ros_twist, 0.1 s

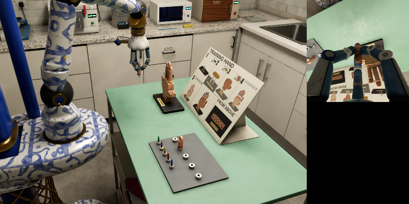R 408 184 230, 0 -1 -100, 77 64 -1, 10, tips 0 -13 146, 12 7 146, -11 7 146. Base. Camera 133 -892 715, 26 82 -52, 95 -30 1

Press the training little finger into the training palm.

twist: {linear: {x: 0.241, y: 0.115, z: 0.033}, angular: {x: 0.00, y: 0.00, z: 0.00}}
gripper: {position: 0.000}
thumb: {thumb_x: 0.000, thumb_y: 0.000, thumb_z: 0.000}
index: {index_x: 0.000, index_y: 0.000, index_z: 0.000}
middle: {middle_x: 0.000, middle_y: 0.000, middle_z: 0.000}
cmd_vel: {linear: {x: 0.000, y: 0.000}, angular: {z: 0.00}}
